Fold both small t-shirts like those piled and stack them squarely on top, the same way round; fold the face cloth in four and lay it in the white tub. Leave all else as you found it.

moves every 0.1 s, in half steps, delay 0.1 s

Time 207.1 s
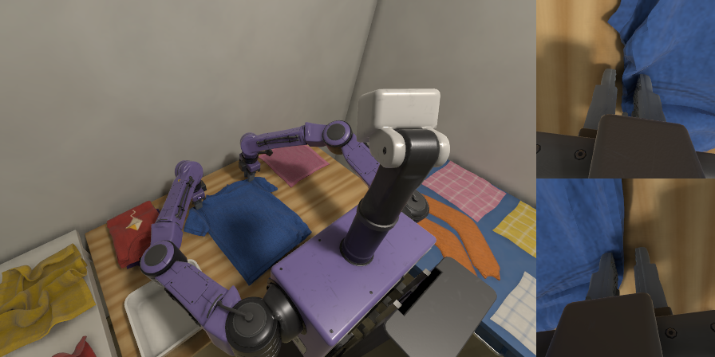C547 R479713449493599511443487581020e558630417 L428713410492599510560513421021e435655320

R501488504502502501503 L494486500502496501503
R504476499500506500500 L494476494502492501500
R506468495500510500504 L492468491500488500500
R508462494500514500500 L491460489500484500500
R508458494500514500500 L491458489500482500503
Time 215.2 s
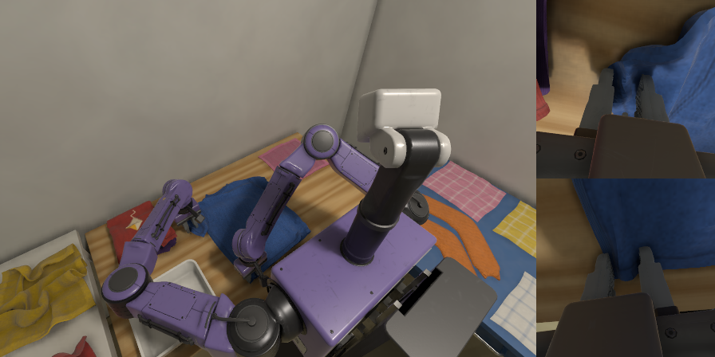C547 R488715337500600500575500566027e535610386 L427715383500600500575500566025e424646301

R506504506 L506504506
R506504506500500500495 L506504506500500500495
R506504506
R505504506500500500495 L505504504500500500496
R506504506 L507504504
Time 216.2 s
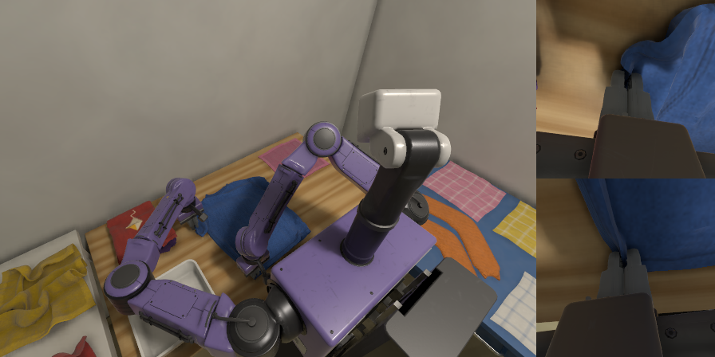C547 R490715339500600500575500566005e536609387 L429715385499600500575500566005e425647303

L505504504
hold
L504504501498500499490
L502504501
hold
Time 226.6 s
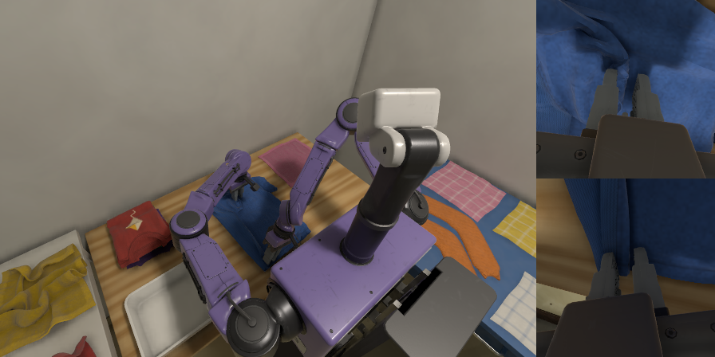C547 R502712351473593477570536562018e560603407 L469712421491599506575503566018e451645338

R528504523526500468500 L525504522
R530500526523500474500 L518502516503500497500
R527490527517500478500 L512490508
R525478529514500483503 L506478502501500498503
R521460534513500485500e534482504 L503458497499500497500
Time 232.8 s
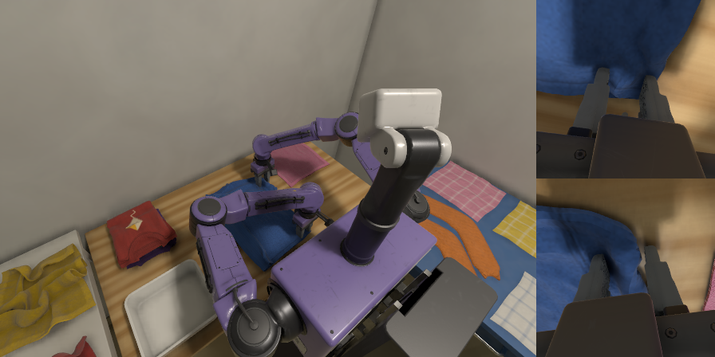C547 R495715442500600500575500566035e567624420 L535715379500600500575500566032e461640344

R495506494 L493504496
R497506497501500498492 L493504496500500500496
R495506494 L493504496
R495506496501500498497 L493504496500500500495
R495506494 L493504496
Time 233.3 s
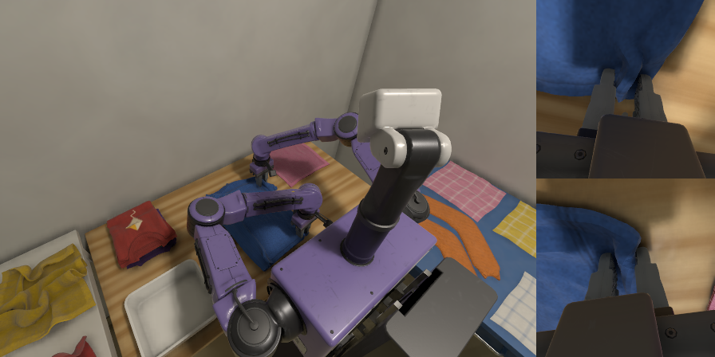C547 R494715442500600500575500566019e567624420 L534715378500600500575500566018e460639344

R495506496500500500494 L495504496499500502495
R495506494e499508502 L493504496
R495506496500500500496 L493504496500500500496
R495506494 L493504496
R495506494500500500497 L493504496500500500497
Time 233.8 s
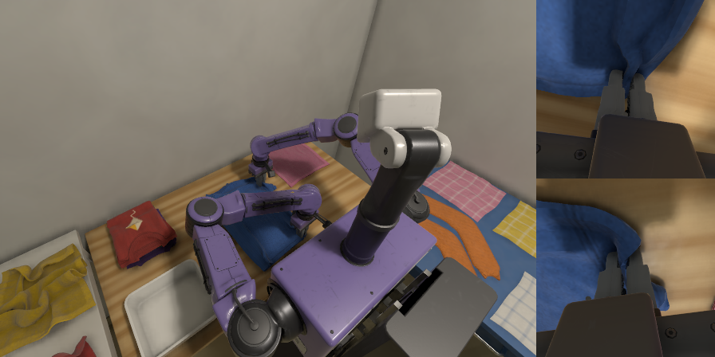C547 R493714441500600500575500566008e566624420 L533715378500600500575500566008e459639343

R494506494 L494504494
R494506494500500500503 L494504494499500502503
hold
hold
R498506499500500500497 L498504499498500499500
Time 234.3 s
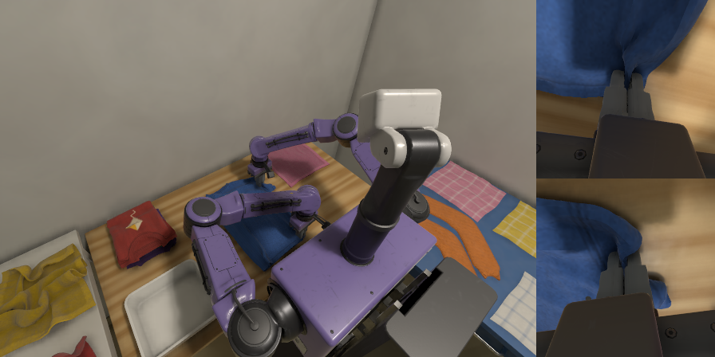C547 R492714440499600500575500566006e565624419 L532715377500600500575500566005e458639343

L498504499498500499495
R500506500
hold
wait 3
R500498500 L498500499503500499500
R498488499501500498500 L498496499503500497500e487508494
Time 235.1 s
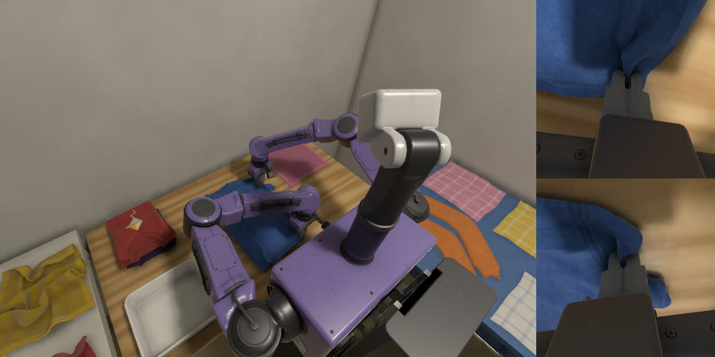C547 R492714440499600500575500566004e565624419 L532715377500600500575500566004e458639343

R499478497 L498490499506500495500
R497468497503500499500 L496484499506500494500
R497462495503500499500e504482495 L497480497507500492500
R495460494504500499500e502484494 L497478497507502490500
R492460493 L497480497509502490500
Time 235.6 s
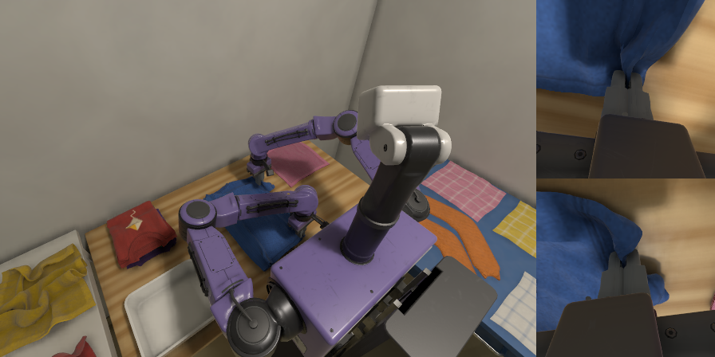C547 R491709439500600502575499566004e566621419 L531712376504600504575494566004e454639340

R488462490505500497500 L497480497510500488500
R482460484 L495480494510500488500
R479462479505500497500 L494480492510500488500
R474464477505500497500 L492480491510500488500
R472468475505500497500 L490482493512500487500
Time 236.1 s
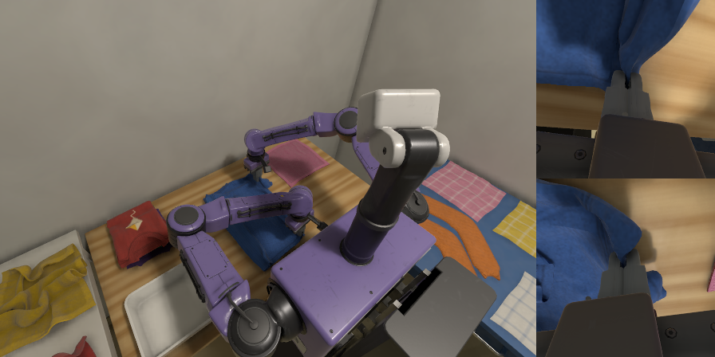C547 R489702437501600504575496565004e564617417 L530708376512599510574485565004e449639337

R470470474505500497500 L490484493512500487500
R469472472505500497500 L488486490512500487500
R468476469505500497500 L489488488510500486500
R464480468507500498500e469496480 L489490488510500486500
R464486468507500498500e467498479 L488494490510500488500
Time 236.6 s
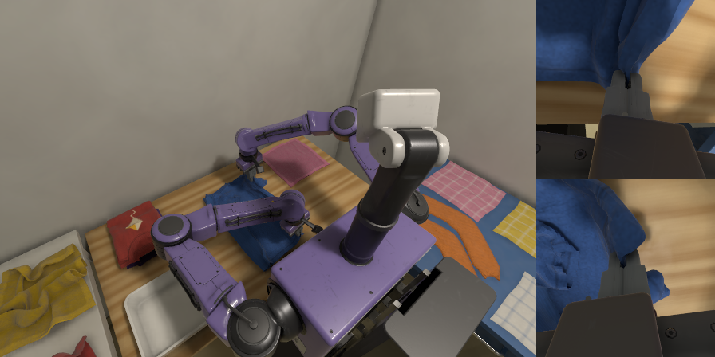C547 R482695431504600508575492565004e557613411 L528705374521596519572472563004e440641328

R464494468507500498500 L488496490510500488500
R464506468507500498500 L488502490512500487500e469532457
R464516466508500496500 L488504490513500485500
R464524466508500496500 L488508490513500485500
R464528468508500494500 L488510490513500485500
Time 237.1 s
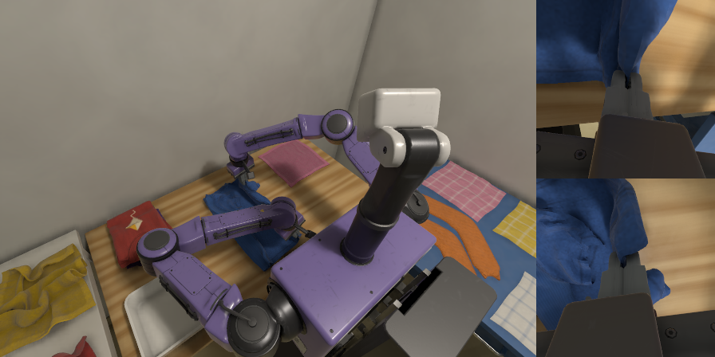C547 R475696424506599513575487565004e549614406 L526705372530592526569460561004e433647320

R467530471510500495500 L490512491513500485500
R470530474510500495500 L492512491513500485500
R472530475510500495500 L494514492513500485500
R474532477509500497500 L494516494513500485500
R475534478508500496500 L494518494512500487500
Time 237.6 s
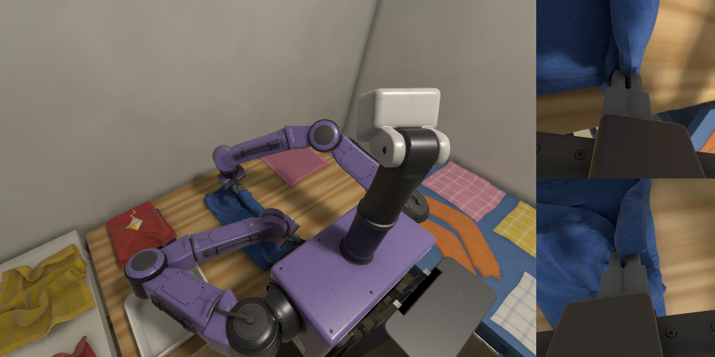C547 R468702419510598520575480563004e540619399 L524707370540585534564448556004e429653309

R479534481508502496500 L494518494512500489500
R482528484508502496500 L495516494509500490500
R487522488e479526485 L495514494507500492500
R492514491 L497510497
hold
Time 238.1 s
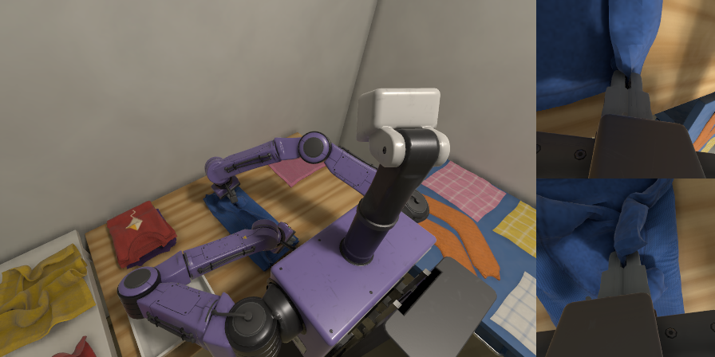C547 R464707415512596524575475562004e535623395 L523710369545580540560440553004e427657303

hold
hold
hold
hold
R500500500497500501516 L500500500499500502517
R501500498496498505500 L498500499496500505500
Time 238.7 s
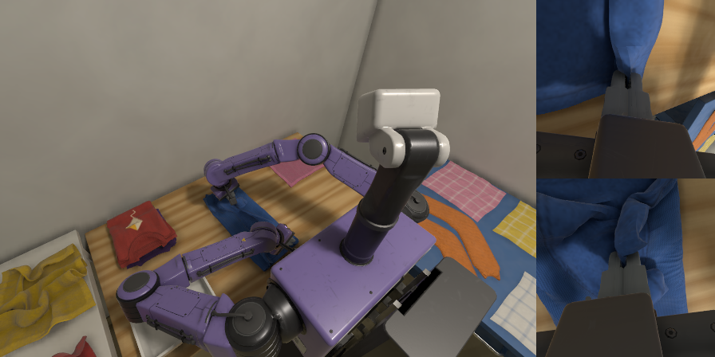C547 R464708415512596524575475562004e535624395 L522711369546579540559439552004e427658302

R499500496493498508500 L496500499493500508500
R497500495490498512500 L495500496490500512500
R496502492488498511500 L495502494488500513500e505488525
R493502489488498513500 L494502492487500515500
R486502485490498514500 L488502490484500518500
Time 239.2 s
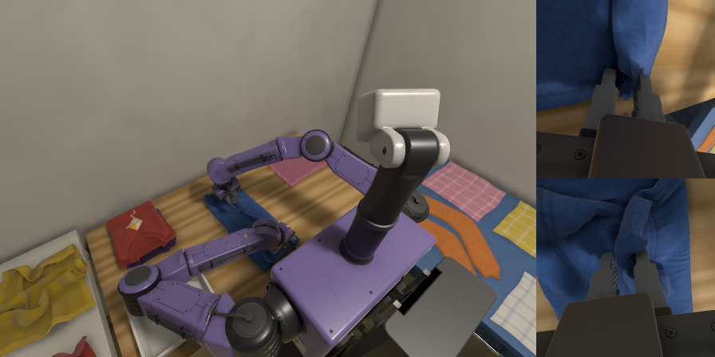C547 R463709414506598519575483564020e538623399 L522711368541584535563446556021e428655306

R479502479490498514500 L485502487481500521500
R473502473490500512500 L481504481478500525500
R470504468488498511500 L479504479475500528500
R468504467491498510500 L475504478475500528500
R470504468491498508500 L474504477475500528500e521462542
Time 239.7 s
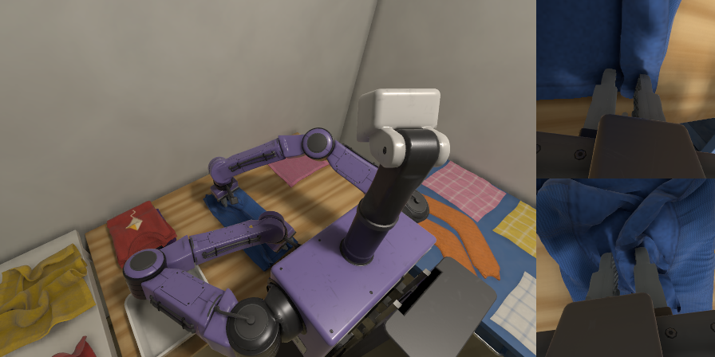C547 R458709409497599511575495565020e538624399 L518712365526594523570465562021e430647315

R475502473494500506500 L475502478477500526500
R482500478496500505500 L477500478480500523500
R492488485497498503500 L478490483483502520500
R501476490497496501503 L479476485486504517500
R506454495498494499500e512478508 L483456488487510515500
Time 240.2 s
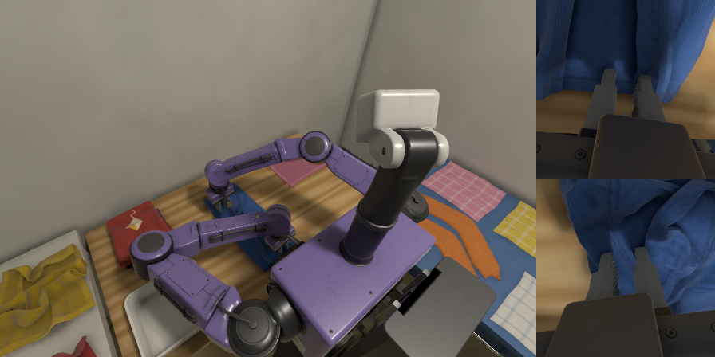C547 R454709404494599508575500566020e536625398 L514712361511599509574485565021e433641320

R508438496499492497500e514474509 L484440491488514513503e508448507
R508428496497490497500 L484434491490518512500e508450502
R510430495497488497500 L482436490493520510500e504454495
R512442495497486497500 L481448488496520507500e498464487
R514458494497484497500 L479462487496520505500e493480483
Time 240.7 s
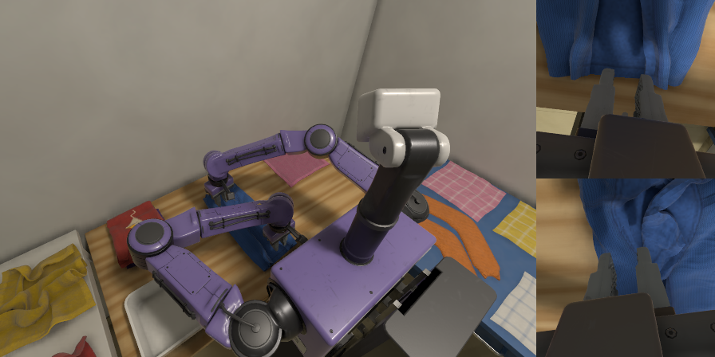C547 R456696403494600505570500571023e540618400 L509700358501600501582498557024e435630320

R524470497499482497500 L478476485497522503500
R536480499499480497503 L474486484497524501503
R549482503499476497500 L472490481500528500500
R561484504499474497503 L471492479500530500500
R574486506499470497500 L470492476500534500500
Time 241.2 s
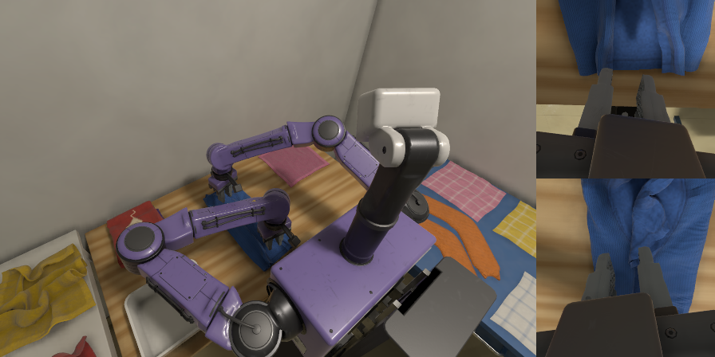C547 R462691403495600504560500580027e547613404 L504695355500600500591500542027e431629314

R580488506499468497500 L468492475500536500500e478518457
R586488506499466497500 L468492475500538500500
R588490506499464497500e579488541 L469494478500538500500
R589490502499462496500e580492539 L471496479499540502503
R588492500499460496503 L473496479499540502500
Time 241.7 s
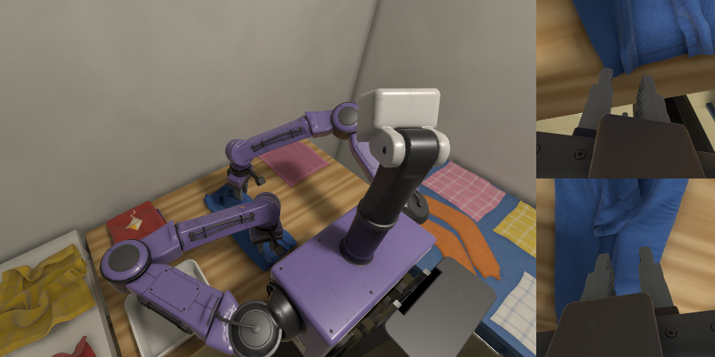C547 R479688404495600502539500592027e563608412 L498694350501600500598499517028e426632305

R583494494499458496500 L476496482499542502500
R578496491499458497500 L479496485500542500500
R568498483499456496500 L485498489498542499500e492516479
R560498477499456496500 L490498493500542500500e494522486
R549500469499456496500 L495500496500542500503
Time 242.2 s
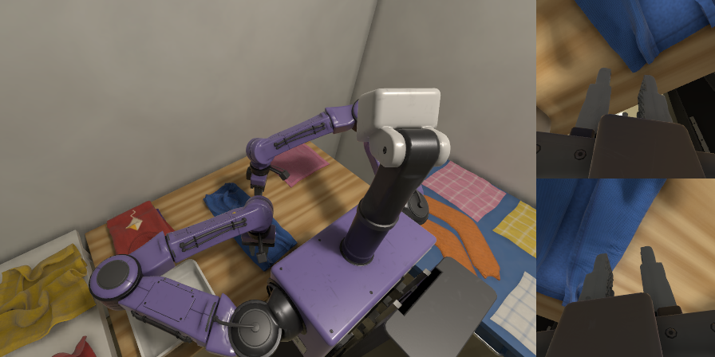C547 R494687403496600501513500599030e575608416 L494693347500600500600500490030e424634300

R545502464499458497503 L499502497500542500500
R542506459499458497500e526512510 L500504500500542500500
R543510455501458498500 L502506501500540500500
R544514451501460498500 L504508501500538500500
R545516449501460498500 L504510501500538500500
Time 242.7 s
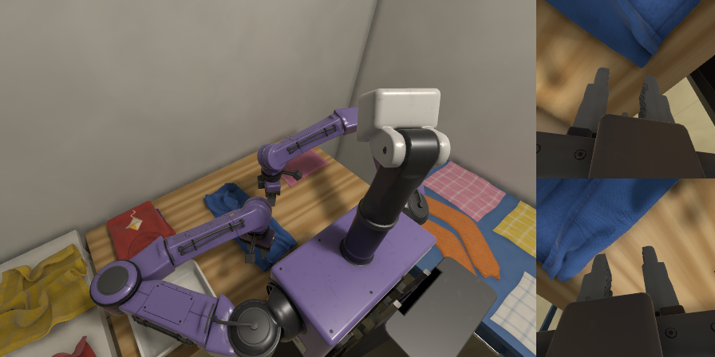C547 R504687395498600500483500598033e582609418 L493693347500600500592500461033e424638299

R546518447501462498500 L504514501500536500503
R546520447501464498503e513510506 L502514501500534500500e503522505
R543522448501468498500e508512507 L504516501500530500500e503524505
R541524450499470497500 L504516501500526500500e503526505
R538526453499472497500 L504516501500522500500
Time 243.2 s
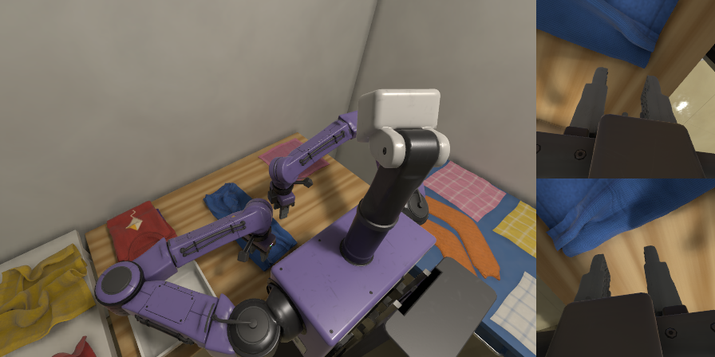C547 R514692383499600500455499589036e585611420 L494696347500600500578499438036e424643300

R534526458500474500500 L504518501500520500500
R530526463500478500500 L504518501500518500500
R526526470500482500503 L504518501500514500503
R520530475500486500500 L506520502500510500500
R515534478500488500500 L506522502500506500500
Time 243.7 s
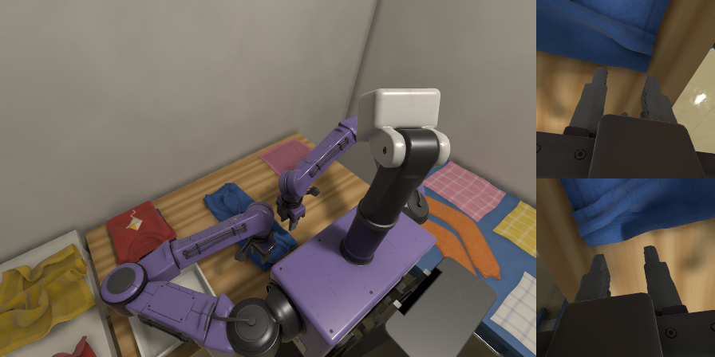C547 R520697375500600500441500580039e584613421 L495700347500600499569499428039e425646301

R510538480500490500500e484522505 L506526502500506500500
R510538482498490499500e482526505 L506528502
R507536485498492499500e484526505 L504526501500504500500
R505530491500494500500e486518504 L504522501
R502520494
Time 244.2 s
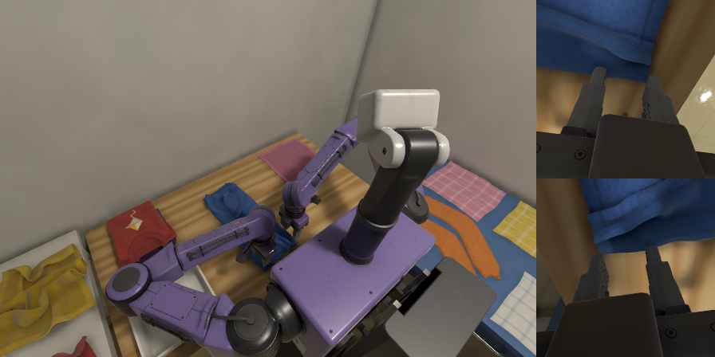C547 R522705371500600500435500576039e581617422 L496705348500600499567499425039e425650302

hold
hold
hold
R494492506500506500500
R488482513500514500500
R479470521500522500500
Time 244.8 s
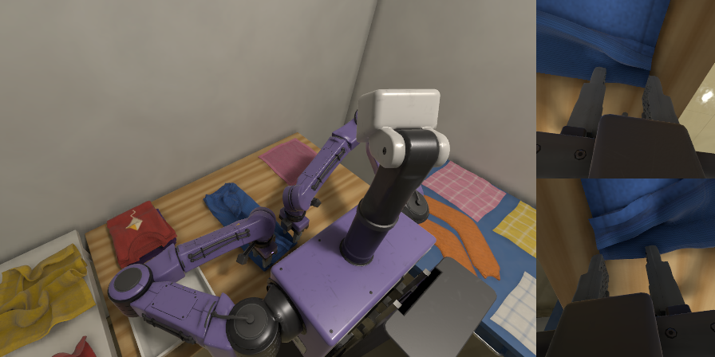C547 R522706371500600500435500576039e580617421 L496706348500600499566499425039e425651302

R476464524500526500500
R470460529500530500500
R465460531500532500500
R462460534500536500500e500480492
R460462534500538500500e496484492
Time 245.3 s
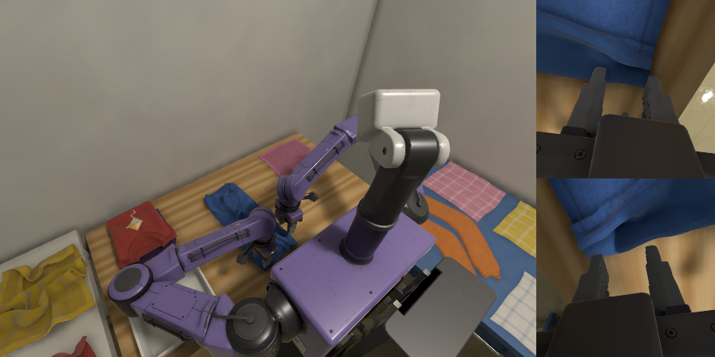C547 R516699377500600500452500588039e581612420 L496706348500600499566499425039e425651302

R460468536500542500500
R458476535500542500500
R457484537500544500500
R455492536500546500500
R453498536500546500500
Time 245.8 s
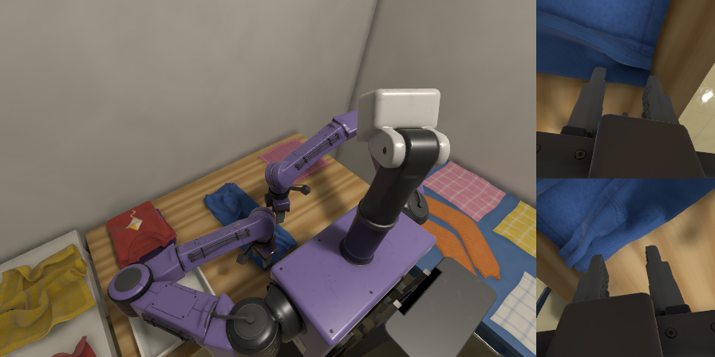C547 R508693384500600500480500598039e578609418 L496706348500600499566499425039e425651302

R450502539500548500497e469498491
R446502540500548500500e465502491
R441504541500548500500e459504490
R437504541502546501500e455504488
R435506543502546501500
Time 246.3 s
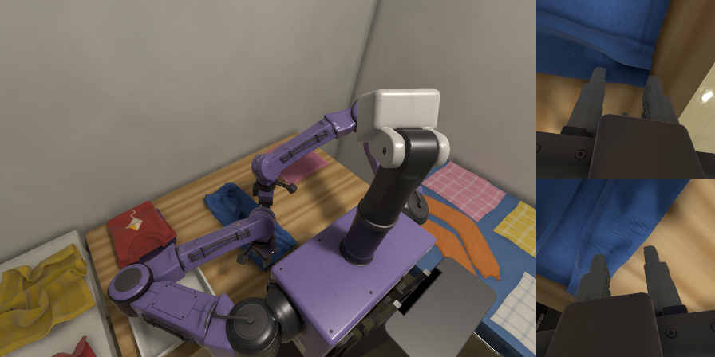C547 R497693392501600499514500599036e571609415 L496706348500600499566499425039e425650302

R433506542502544501500
R433506542499542502500
R433506540499540502500
R436506539499538502500e453520483
R439506536502536501500e453522483
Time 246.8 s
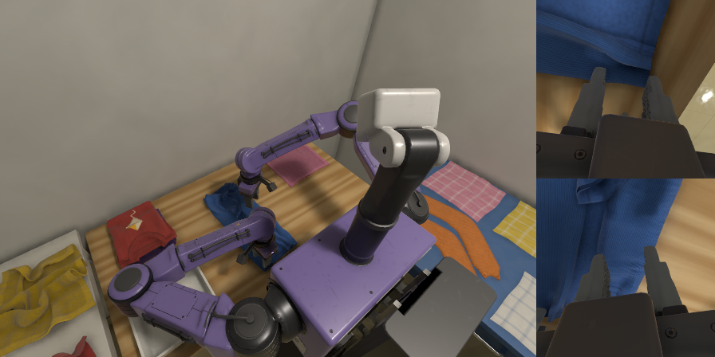C547 R483695401501600499544500590036e560611412 L496706348500600499566499425039e425650302

R444506533502534501500
R448506532502530501500
R451506529499528502500
R459506525499522502500
R467506519499518502500
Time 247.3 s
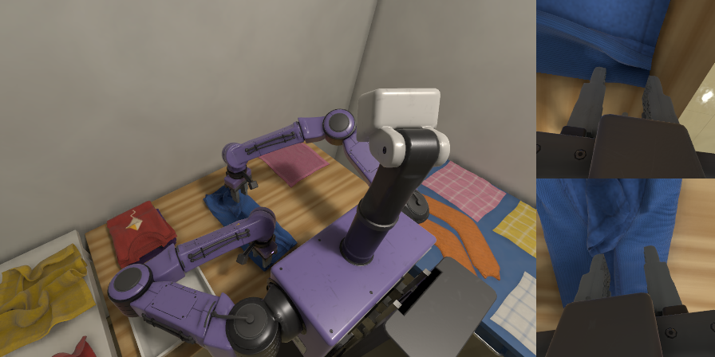C547 R472696408500600500563500578036e551616408 L496706348500600499566499425039e425650302

R480504511502512501500
R490500505502506501500
hold
hold
R500500500
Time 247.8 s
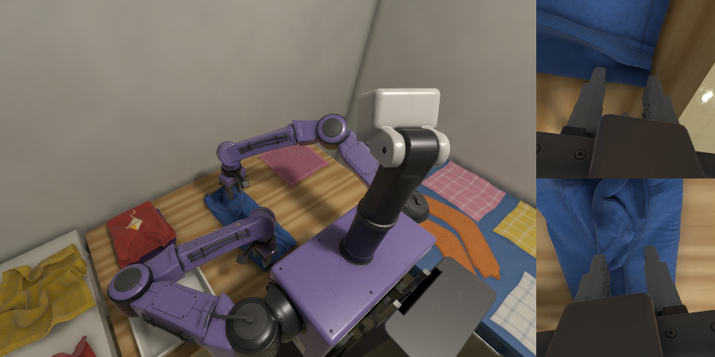C547 R468697410500600500568500573036e548617407 L496706348500600499566499425039e425650302

hold
R499506502500500500497
R497518503
R496530505
R496540505
R496542507
